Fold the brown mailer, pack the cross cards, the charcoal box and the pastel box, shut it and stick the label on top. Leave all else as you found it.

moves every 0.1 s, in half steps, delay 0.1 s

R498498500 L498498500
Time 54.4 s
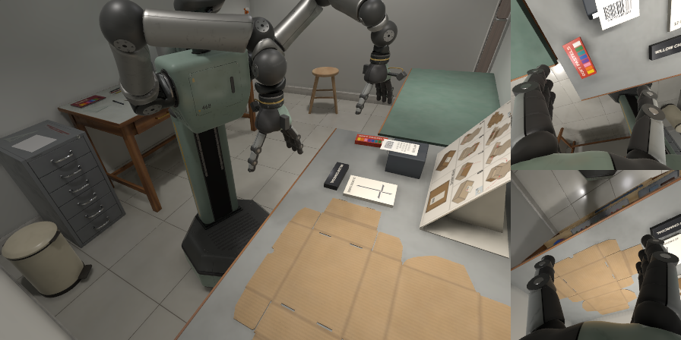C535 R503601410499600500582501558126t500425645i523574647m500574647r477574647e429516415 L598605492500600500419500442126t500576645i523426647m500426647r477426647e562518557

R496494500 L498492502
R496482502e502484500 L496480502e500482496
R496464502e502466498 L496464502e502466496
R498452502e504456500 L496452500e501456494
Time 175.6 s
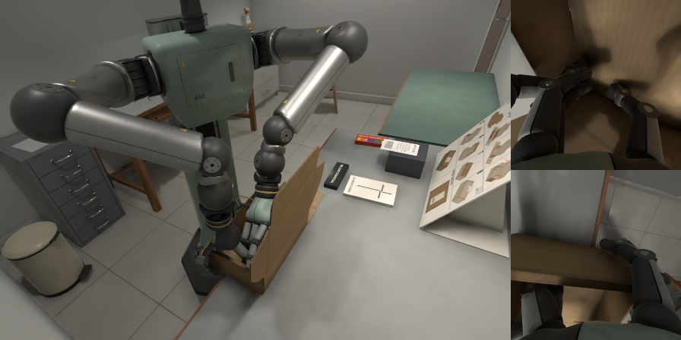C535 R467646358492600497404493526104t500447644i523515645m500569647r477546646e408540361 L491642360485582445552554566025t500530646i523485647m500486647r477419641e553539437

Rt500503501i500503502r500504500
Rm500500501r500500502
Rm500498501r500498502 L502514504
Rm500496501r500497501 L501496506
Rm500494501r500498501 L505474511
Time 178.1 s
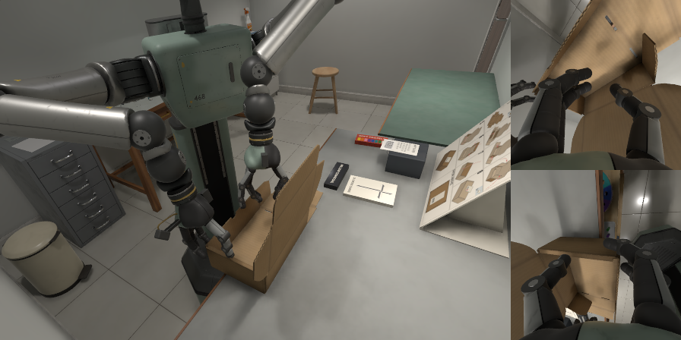C535 R463630358526595484419531550100t500451645i523520646m500570647r477548646e375539366 L495620391500597475599503511027t500531645i523485647m500486647r477439648e543506447

R502532502 L492490521508532481500
R500530504 L493490523508532479500e450476494
R500530504t500502501 L491492523510530479500e446478494
R502526504t500505502 L494494519510530481500e450482494
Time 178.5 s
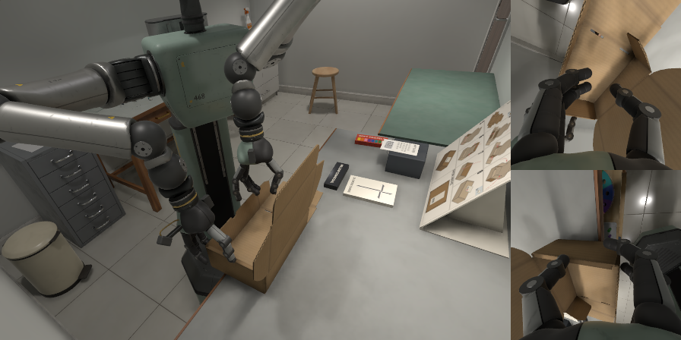C535 R464634358529594482420534549103t500448644i523520646m500570647r477548646e374541366 L493618396510597480598487487027t500531645i523485647m500486647r477439648e534501445

Rt500509504 L494494517510532481500
R506522505t500512504 L496494520508530481500
R504522504t500513504 L494492521508530481500
Rt500514503 L494492519508530481500
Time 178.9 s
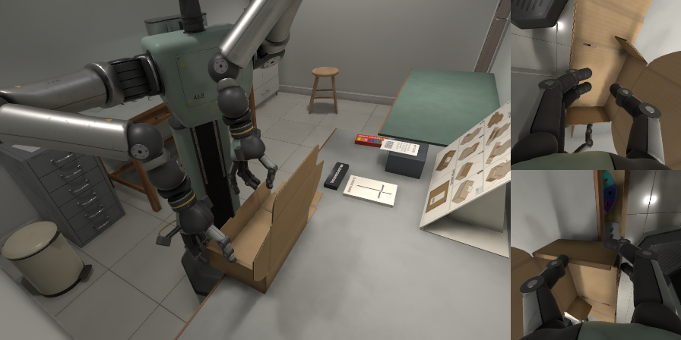C535 R464634358531593481421537549103t500448645i523520646m500570647r477548646e373542366 L491617401520596483590475463027t500531645i523485647m500486647r477439648e523497444

Rt500514502 L497494512506518487500
Rt500513501 L500498504502506496500
Rt500512499
Rt500511498
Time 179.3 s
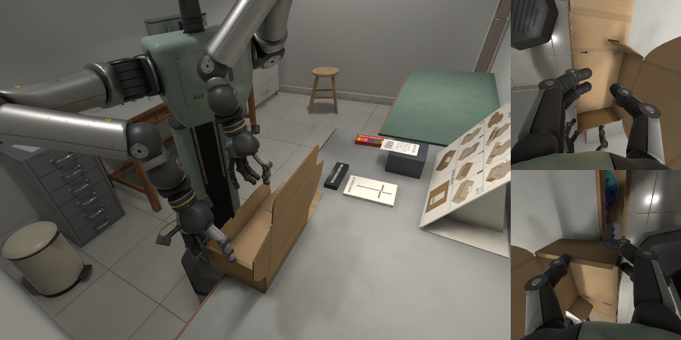C535 R464634358532593480422537549101t500451647i523520646m500570647r477548646e373542366 L490616403527595484581469450027t500531645i523485647m500486647r477439648e517495444

Rt500510497r500499500
Rt500508497
Rt500507498r500497501
Rt500507501
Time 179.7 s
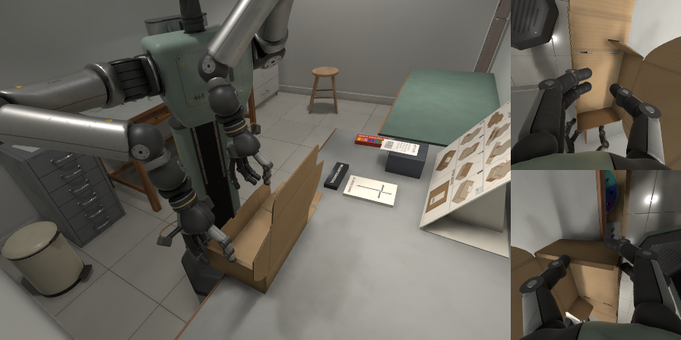C535 R464635358531593481421537550101t500451643i523520646m500570647r477548646e373542366 L491616403526595484581469450027t500531645i523485647m500486647r477439648e517495444

Rt500508504r500496501
Rt500511504
Rt500511504r500498500
Rt500511504r500500499 L502500498
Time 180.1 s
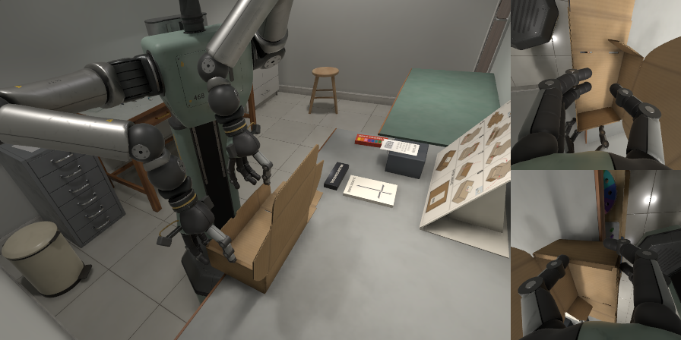C535 R464635358531593481421536550103t500449644i523520646m500570647r477546647e373542366 L490616403526595484581469450027t500531645i523485647m500486647r477439648e517495444

R501510508t500511504r500501499
R498488514t500511504r500502498
R500474518507492513500r500502499
R500470518506484515500t500508499r500501500
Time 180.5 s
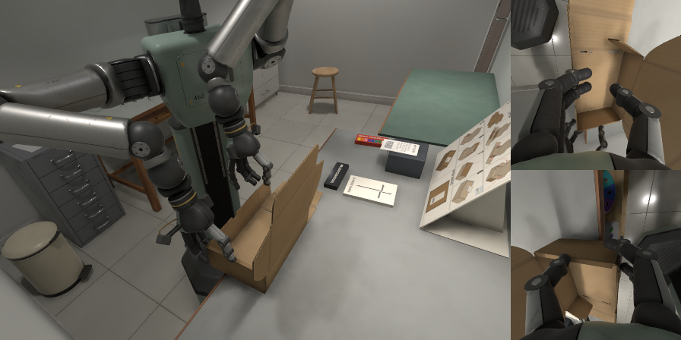C535 R464633359530594482421535550099t500452647i523520646m500570647r477547646e374541366 L491616403526595484581469450027t500531645i523485647m500486647r477439648e517495444

R502476516504476515500t500500496r500500501
R503486510504472515500t500494496e527474495
R503496506506468515500t500492498
R506498505506468515500
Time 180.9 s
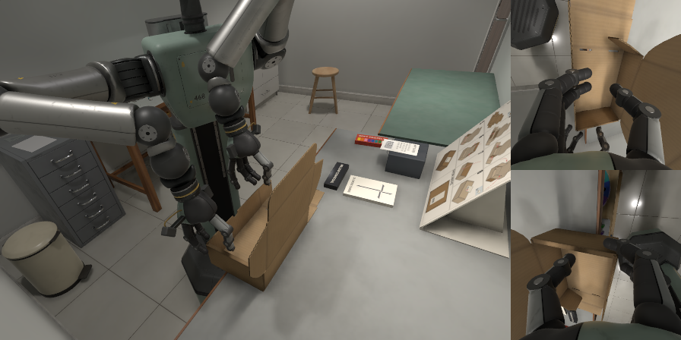C535 R464629361523597489411525538094t500457646i523520646m500570647r477548646e378536365 L491616403526595484581469450027t500531645i523485647m500486647r477439648e517495445

R506504505504468517500t500496500
R507510507502468518500
R505520507502470520500
R506530503502472520500
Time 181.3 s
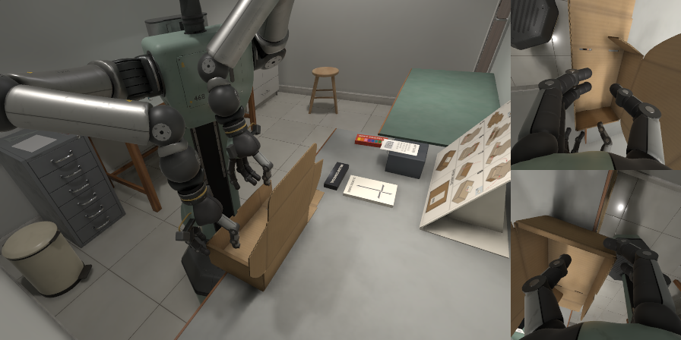C535 R465630362512599497402512515100t500452645i523520646m500570647r477548647e387534364 L491616403526595484581469450027t500531645i523485647m500486647r477439648e517495445

R506536503500472522500
R506538503500472522500
R506538503500474522500
R506538503498476520500
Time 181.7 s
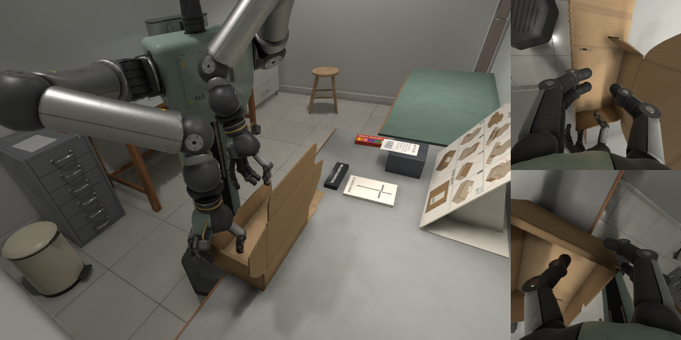C535 R465637362496600499400496494100t500451645i523520646m500570647r477548647e402534362 L491616403526595484581469450027t500531645i523485647m500486647r477439648e517495445

R504538502498484514500
R502540502
R500530502500498500500
R496522504
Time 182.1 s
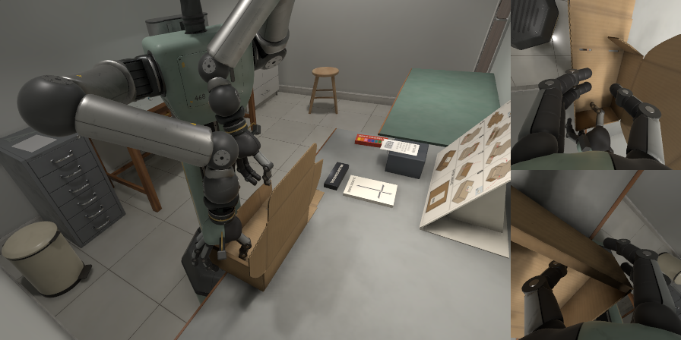C535 R466645362487599498403486482100t500452645i523520646m500570647r477548647e413537362 L491616403526595484581469450027t500531645i523485647m500486647r477439648e517495445

Rt500496500
Rt500494501
Rt500493501
R496510504t500493502
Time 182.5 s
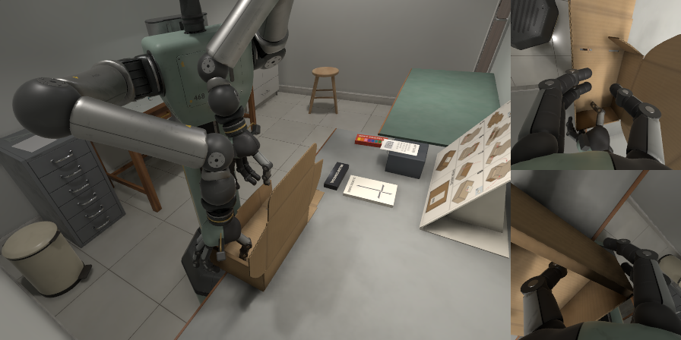C535 R466646362490599498402490482099t500452644i523520646m500570647r477548647e410538361 L490616403526595484581469450027t500531645i523485647m500486647r477439648e517495444

R496500504t500494502
R498494504t500494502
hold
Rt500498500
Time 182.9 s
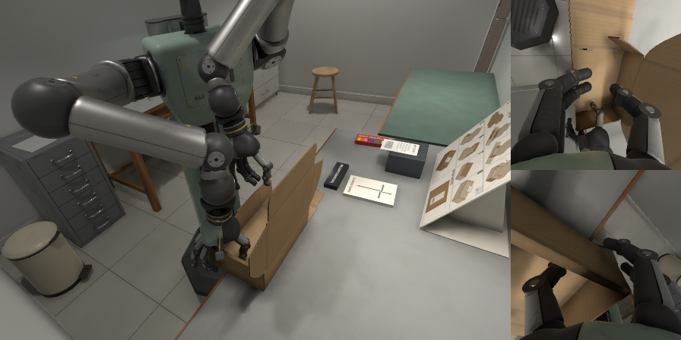C535 R466645362488599498402488482103t500448646i523520646m500570647r477548647e411538361 L491616403526595484581469450027t500531645i523485647m500486647r477439648e517495445

Rt500501498
Rt500503497
Rt500506496e510496501
R500500502t500506496 L500500502
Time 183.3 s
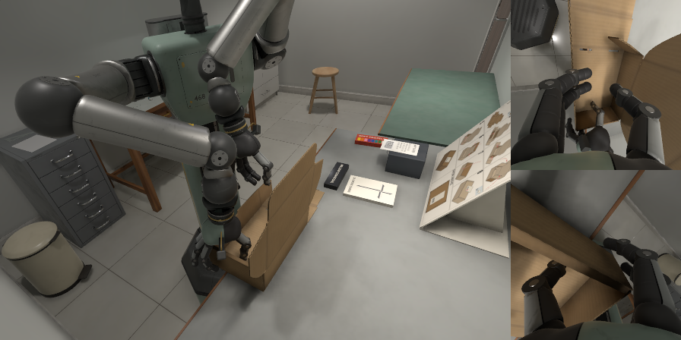C535 R466645362487599498403487482103t500449645i523520646m500570647r477548647e412538362 L491616403526595484581469450027t500531645i523485647m500486647r477439648e517495445

Rt500503499e510494499 Le495496491
Rt500499501e510492499 L502502504e493492487
Rt500497502e510490499 Le496492483
Rt500497502e512490497 Le496492479
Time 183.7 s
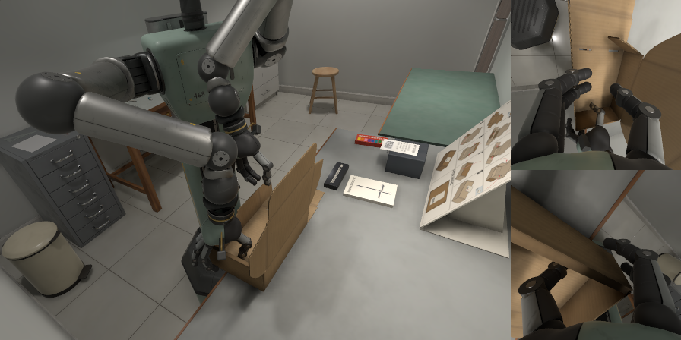C535 R466645362486599498403486482098t500453643i523520646m500570647r477548647e413536362 L491616403526595484581469450027t500531645i523485647m500486647r477439648e516493443

Re512488497 Le495490477
R502500502e512488497 Le495490477
Re512488499 Le495490477
Rt500500501e512488499 Le495490477
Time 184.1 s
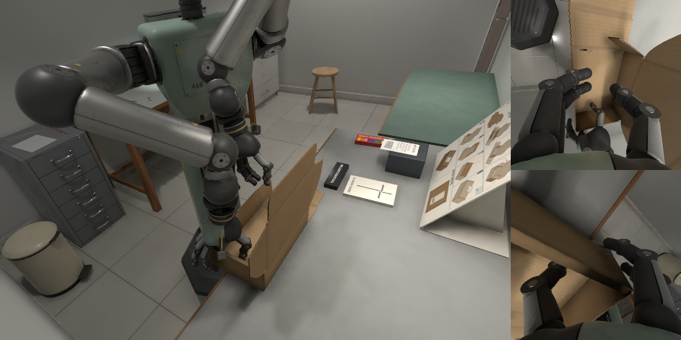C535 R466645362486599498403486482101t500451644i523520646m500570647r477548647e416532361 L491616403527595484581469450027t500531645i523485647m500486647r477439648e514490438

Re514488500 Le493490477
Rt500500501e514488500 L500498502e492490479
Rt500500501e514490502 L500498502e494490481
Re512490501 Le496492483
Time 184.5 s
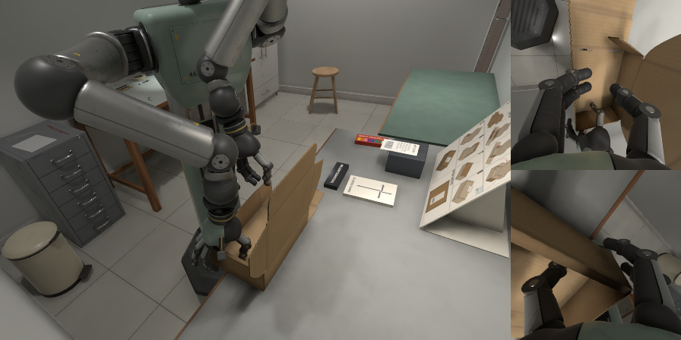C535 R466645362487599498403487482101t500451645i523520646m500570647r477548647e417529361 L491616403526595484581469450027t500531645i523485647m500486647r477439648e513488435

Re512492501 Le496494485
R500500502t500499499e512494501 Le497494488
Re512494501 L500496502
Rt500498498
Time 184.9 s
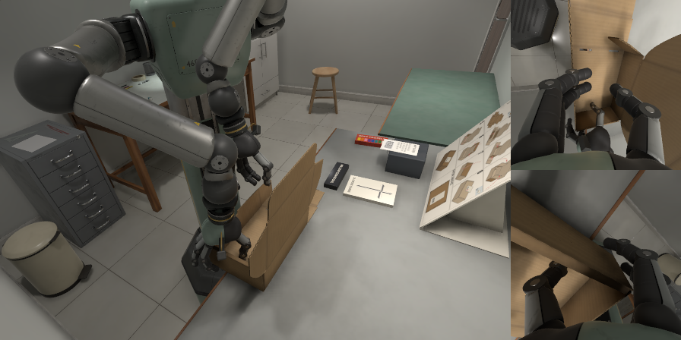C535 R466645362487599498403487482100t500451646i523520646m500570647r477548647e419527361 L491616403526595484581469450027t500531645i523485647m500486647r477439648e511486431

R500498504t500498498
Rt500498499
Rt500498500
Rt500501501
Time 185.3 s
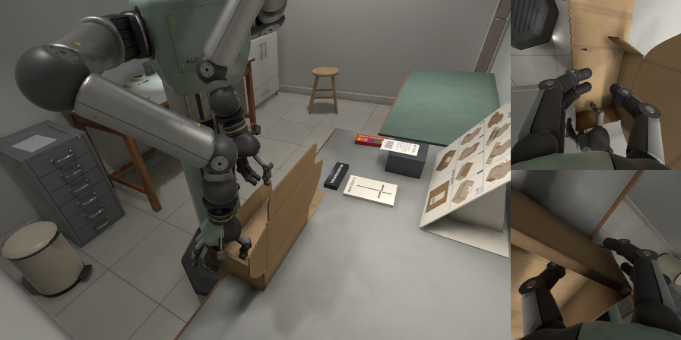C535 R466645362487599498403487482102t500449644i523520646m500570647r477548647e419526361 L491616403526595484581469450027t500531645i523485647m500486647r477439648e511486431

hold
Rt500502501
R502498502
L502500502
R502498500t500501501 L504500502 B499498501
R502498500t500501501 L504498500 B498497502
R502498500498502500500 L504498500500502500500 B498497503
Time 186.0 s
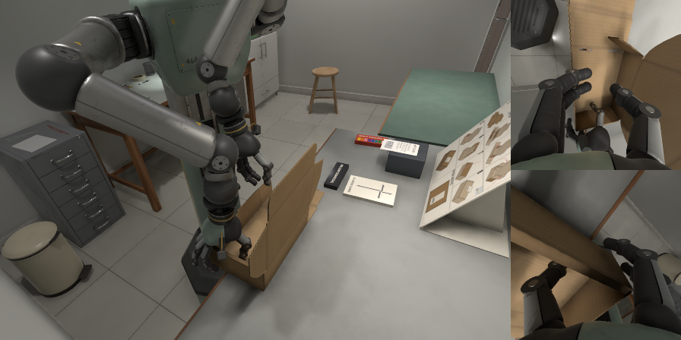C535 R466645362487599498403486482101t500451645i523520646m500570647r477548647e419526361 L491616403526595484581469450027t500531645i523485647m500486647r477439648e511486431

R504498502t500501501 L506498501 B497497503
R506500503500502502500 L508498501 B497496503
R506500501t500501499 L508498499500502500500 B496495504
R506500501500502500500t500500499 L508498499 B496494505
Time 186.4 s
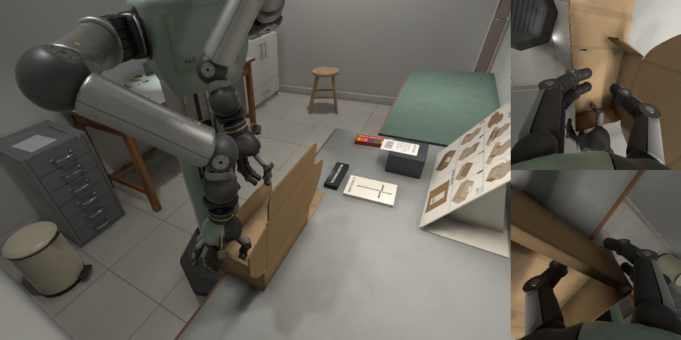C535 R466645362487599497403486482100t500452646i523520646m500570647r477548647e419526361 L491616403526595484581469450027t500531645i523485647m500486647r477439648e511486432

R506500501500502500500t500498498 L510498497500502500500 B495493505
R506498499t500497498 L510498497 B495493505
R508498499500502502500t500496498 L512498497498502500500 B495493506
R510498499500504500500t500498500 L514498498498504500500 B494492507
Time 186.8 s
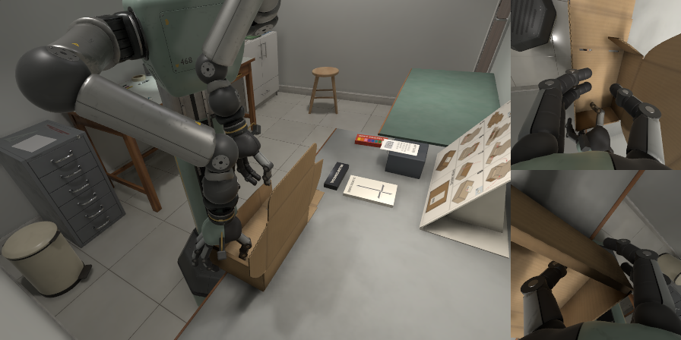C535 R466645362487599498403487482101t500451644i523520646m500570647r477548647e419527361 L491616403526595484581469450027t500531645i523485647m500486647r477439648e510486434

R510498499t500500501 L514500498 B493491507
R508498499498502500500t500502501 L512500497500502500500 B493491507
R508498499498502500500t500502501 L512498497500504500500 B493490507
R512498497500504500500 L517498496 B493489508
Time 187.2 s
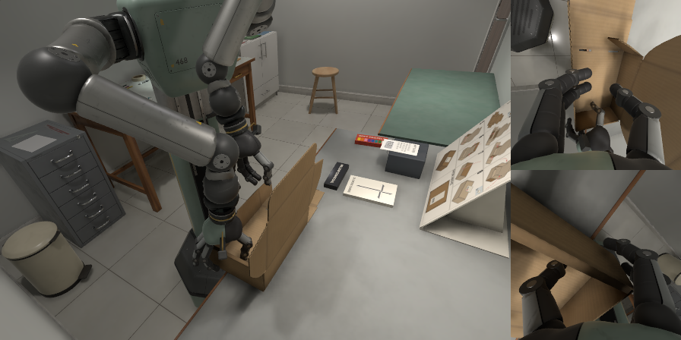C535 R466645362487599497403486482102t500449644i523520646m500570647r477548647e419527362 L491616403527595484581469450027t500531645i523485647m500486647r477439648e508485436

R512498497 L517498494500502500500 B492489509
R510498497500504500500 L517498494500504500500 B492489509
R512498499500504500500 L519498496500504500500 B492488509
R514498498500504500500 L519498496500504500500e510498501 B491488510
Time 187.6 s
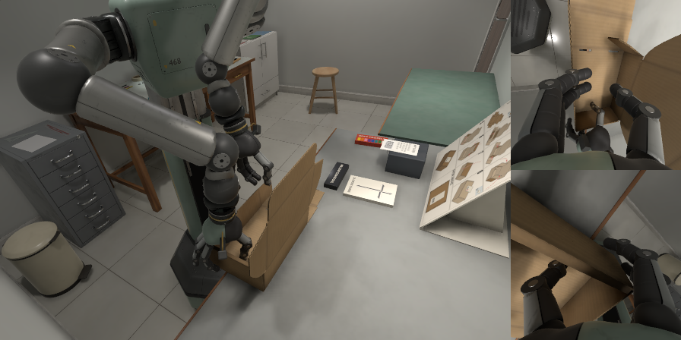C535 R466645362487599498403487482101t500451645i523520646m500570647r477548647e418528362 L491616403527595484581469450027t500531645i523485647m500486647r477439648e506485439

R514498498500504500500 L519500494500504500500e510498501 B491488510
R512498497500504500500 L519498494500504500500e512500503 B491487510
R512498497500504500500 L519498494500504500500e514500504 B491487510
R515498496498504500500 L521498492500504500500e514500504 B490487511
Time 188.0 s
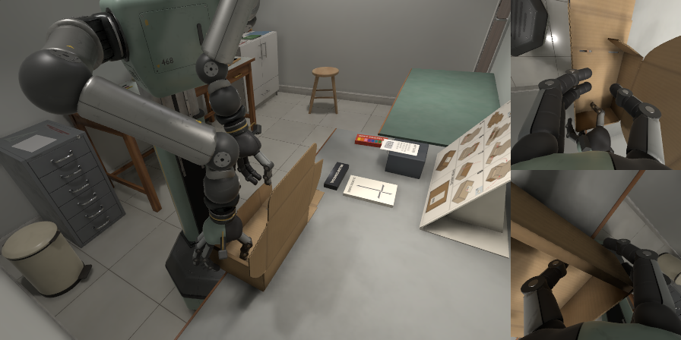C535 R466645362487599498403486482101t500451645i523520646m500570647r477548647e418528363 L491616403527595484581469450027t500531645i523485647m500486647r477439648e503485442

R516498498498504500500 L521500492498504500500e514502504 B490486511
R514498498500504500500 L521500494498504500500e513502506 B490486511
R513498495500504500500 L519498494500504500500 B490486510
R515498496500504500500 L521498492500504500500 B490486511
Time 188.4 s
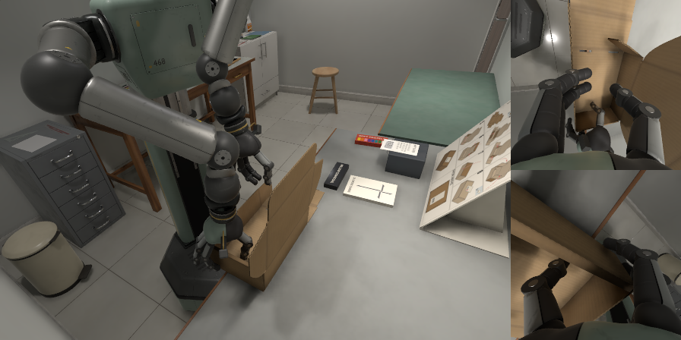C535 R467645363487599498403486482101t500451645i523520646m500570647r477548647e417529364 L491616403527595484581469450027t500531645i523485647m500486647r477439648e500484445

R514498498500504500500 L521498492500504500500 B490486511
R514498498500504500500 L521498492500504500500 B490486511
R515498496500504502500 L523498495500504500500 B490486512
R515498496500504500500 L521498494500504500500 B490486512
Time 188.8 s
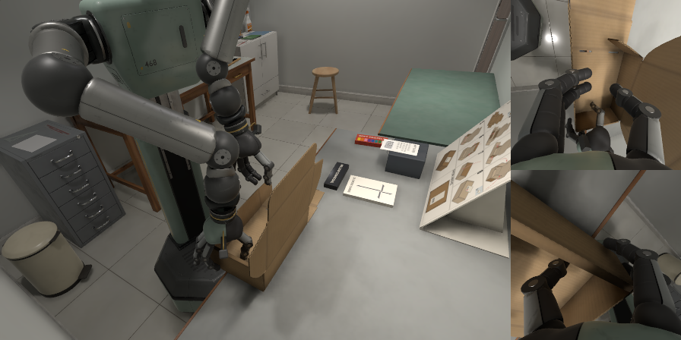C535 R467645363487599498403487482101t500451645i523520646m500570647r477548647e417530365 L492616403527595484581469450027t500531645i523485647m500486647r477439648e497484449

R514500498498504500500 L521498492500506502500 B490485511
R514498498498506500500 L519498492 B490485511
R512498497 L519500492498504500500 B490486511
R513498495500504500500 L519500494498504500500 B490487511
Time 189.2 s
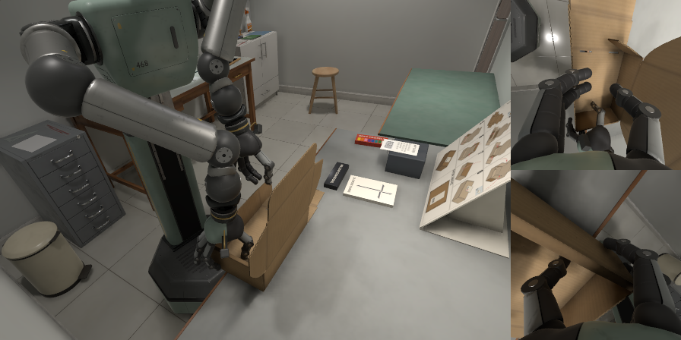C535 R467645363486599497403486482101t500451645i523520646m500570647r477548647e416531366 L492616404526595484581470450027t500531645i523485647m500486647r477439648e494485452

R515498496500504500500 L521498494500504500500 B490487510
R514498498500504500500t500500501 L521498494500504500500 B490487510
R512498497500504500500 L519498494500504500500e502502500 B491487510
R512500497500504500500 L519498494500504500500 B491487510
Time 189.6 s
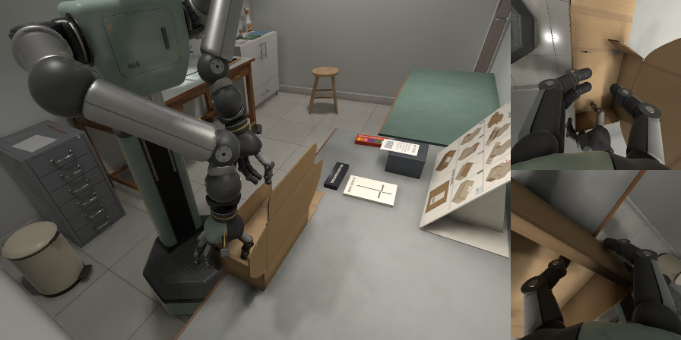C535 R467645363486599498403486481101t500451645i523520646m500570647r477548647e416532368 L492616404526595484581469450027t500531645i523485647m500486647r477439648e490485456

R512500497500504500500 L517498492500504500500 B491487510
R510500497500504500500 L517500494500504500500 B491488510
R510500497t500499499 L517498496500504500500 B492489509
R510500499500502500500 L517498496498504500500 B492489509
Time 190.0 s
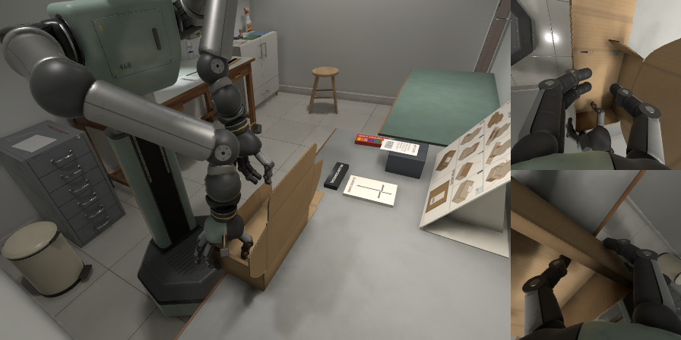C535 R467645363487599498403487482101t500451646i523520646m500570647r477548647e415533369 L492616404526595484581469450027t500531645i523485647m500486647r477439648e485485458

R510500499500504502500t500499498 L517498494 B493489509
R510498499t500498498 L515498494500502500500 B493490508
R508498499498502500500t500498499i500499501 L513498495500504500500 B493491507
R508498497498504500500t500499500i500498501 L512498497 B493491507
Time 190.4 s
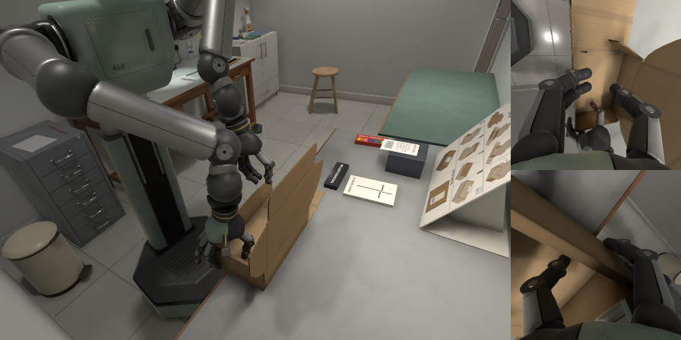C535 R468645364486599498403486481101t500450644i523520646m500570647r477548647e415534371 L492616404526595484581469451027t500531645i523485647m500486647r477439648e482486460

R508498499t500501501i500499500 L512498497500502500500 B494491507
R506498499500502500500 L510498497500502500500 B494492506
R506498499500502500500t500501501 L510500497500502500500 B494492506
R504498498500502500500t500502501 L508498497500502500500 B495493506
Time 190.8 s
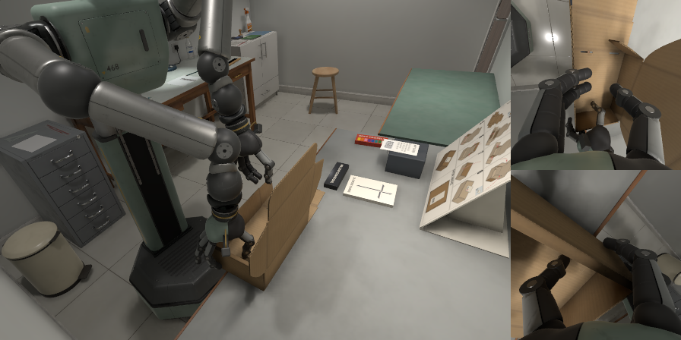C535 R468645364486599497403486481102t500450644i523520647m500570647r477548647e414535373 L492616405526595484581469451027t500531645i523485647m500486647r477439648e479486462

R504498500500502500500t500502502 L508498497500502500500 B496494505
R504500500500502500500t500503502 L508498497e512510503 B496495504
R504500500 L506500501500502500500 B496495504
R502500500 L504498500 B497496503
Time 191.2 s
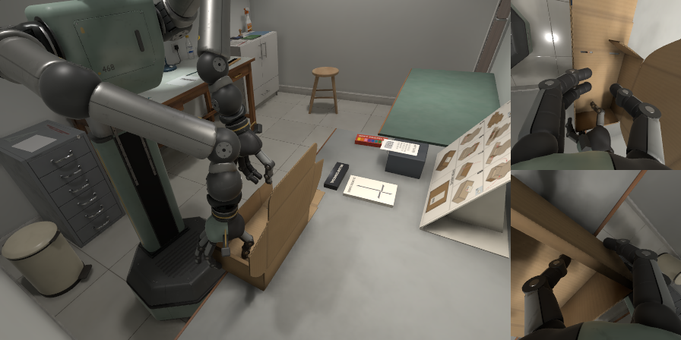C535 R468645364487599498403486481100t500451646i523520647m500570647r477548647e414535374 L492616405526595484582470451027t500531645i523485647m500486647r477439648e477487463

R500500502500502500500 L504498498 B498496503
Rt500499498i500498499 L504498498 B498497502
R498500502t500498497 L502500500498502500500 B498498502
R498500502t500496496i500497499 L500498502
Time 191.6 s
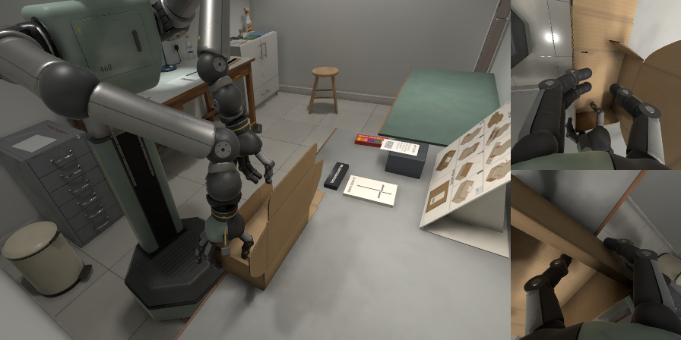C535 R468645364487599498403487481100t500452646i523520647m500570647r477548647e413535374 L492616405526595485582470451027t500531645i523485647m500486647r477439648e476488464

Ri500498500
Rt500499500
Rt500501502i500500501
Rt500502502i500501501
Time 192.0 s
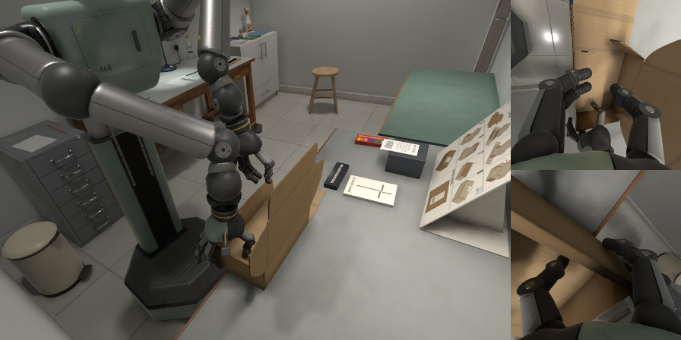C535 R468645364487599498403486481103t500449643i523518646m500570647r477548647e413536375 L492616405526595483581469451027t500531645i523485647m500486647r477439648e476488464

R498498502i500502501
Rt500502501
Rt500503502
Rt500503502i500500499
Rt500503501
Rt500503500
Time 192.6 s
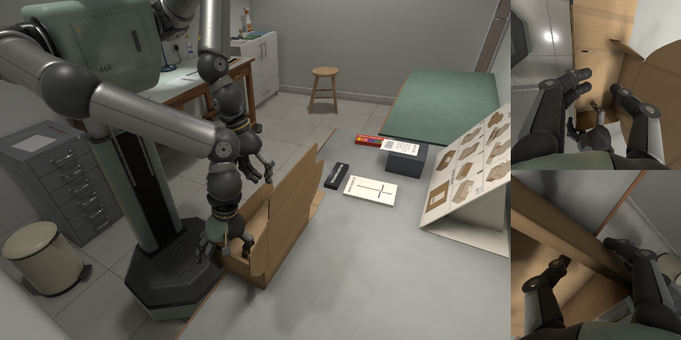C535 R468645364487599498403487481101t500451646i523520647m500570647r477548647e413535375 L492616405526595483581469451027t500531645i523485647m500486647r477439648e476488464

R498498502500500500500 Lt500502500i500493500m500493500r500513501
R498502502t500502498 L506498501497490506500t500505500i500482500m500482500r500523500e524516515
R496506500t500500498 L516496500492478513500i500482500m500482500r500521500e554532536
R496510500t500498498 L526496501490470515500i500487500m500486500r500515498e567544548
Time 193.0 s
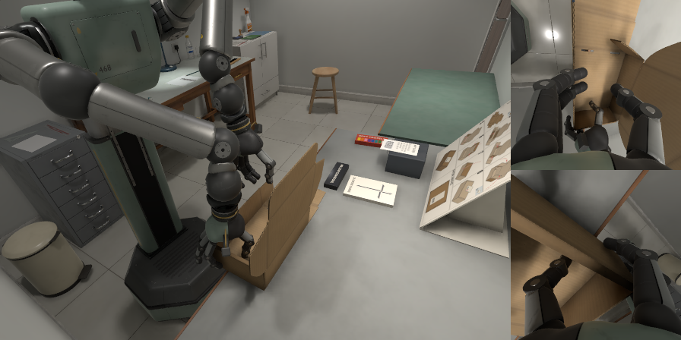C535 R468645364488599498403487481099t500453645i523520646m500570647r477548647e413536375 L493616405524596483585471455040t500533645i523475647m500476647r477455648e478489466

R496514500t500496499 L528498501488468517500e565550552
R496514500t500494501 L526500499488466517500r500504499e559554551
Rt500494502 L527498497490468517500e551556548
Rt500496503i500499501 L527498497490468517500e545556547
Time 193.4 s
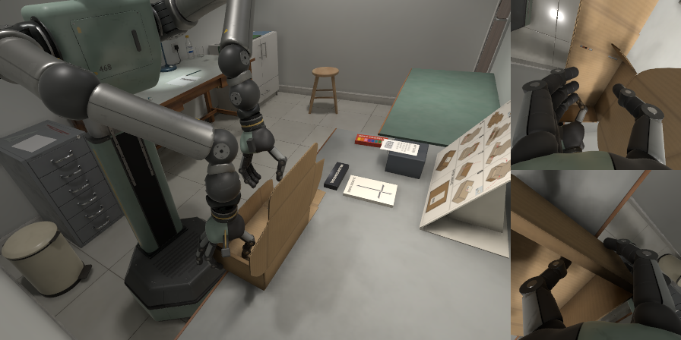C535 R468646364489599498403489481098t500453643i523520646m500570647r477548647e413536374 L499615405516597480596480480052t500536645i523466647m500466647r477465647e491498477

Rt500497503 L526498499488468517500e532540540
R494514499t500496503i500499500 L526498499488468517500
Rt500493502 L524498499490468519500
Rt500489501i500498498 L525498497490468519500
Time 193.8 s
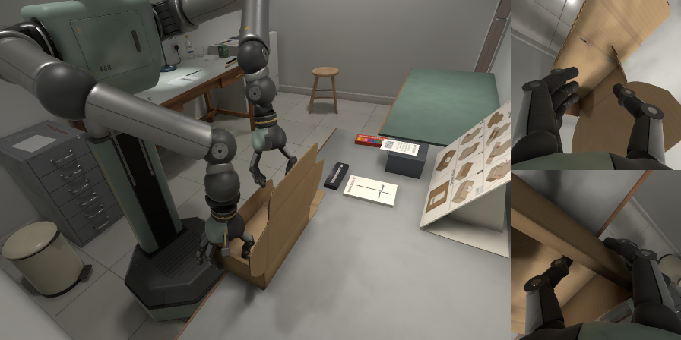C535 R469645364490599498402490481097t500455646i523520647m500570647r477548647e412536373 L504615404509596475600492505052t500536645i523466647m500466647r477465647e499507486

Rt500485499i500497498 L527498497488468517500
Rt500482497i500497498 L527498497488468517500
Rt500480495 L526498499490468517500
Rt500482495 L526498499490468517500
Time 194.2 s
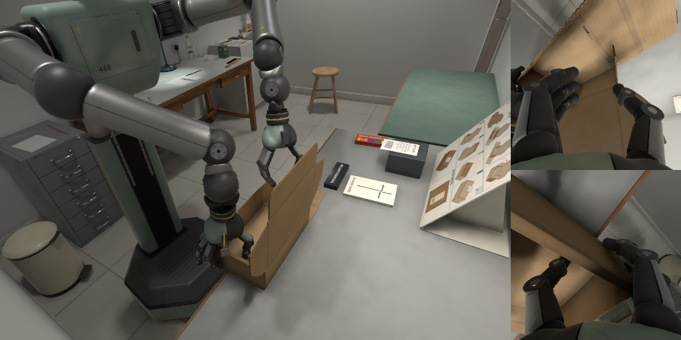C535 R468645363490599498402490481102t500450645i523518645m500570647r477548647e412536373 L510615404503595469595507529052t500536645i523466647m500466647r477465647e503511493

Ri500501501 L524500499490468517500
Rt500492498 L522500499488468519500
Rt500502501 L520504500488468517500
Rt500511504i500501501 L516516502490474513500e505524511
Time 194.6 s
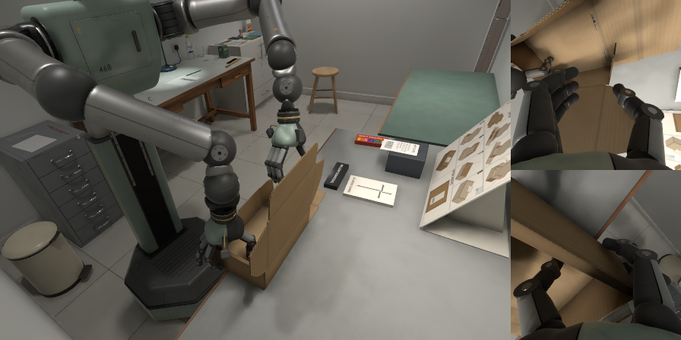C535 R468646363490599498402490481110t500441642i523519646m500570647r477548647e412536373 L515615403499592461584522550052t500536645i523466647m500466647r477465647e505516499

Rt500512505 L514534500495484507500
Rt500512505 L508550499498494504500
Rt500515504 L502560498
Rt500519502i500497499 L498560500
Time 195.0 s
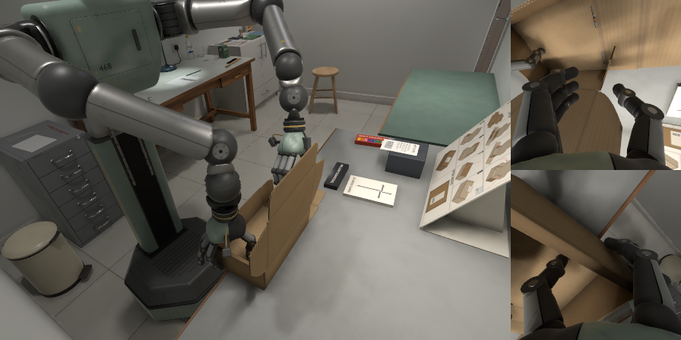C535 R470645363491600498402490481105t500447646i523521647m500570647r477548647e412536374 L518624404498591458577528558052t500536645i523466647m500466647r477465647e506522500

Rt500521500i500495498 L496562500
Rt500522497i500493497 L480544496503504492500
Rt500519496i500490496 L457520491508508483500
Rt500515495i500488496 L444504482510512479500e486484450
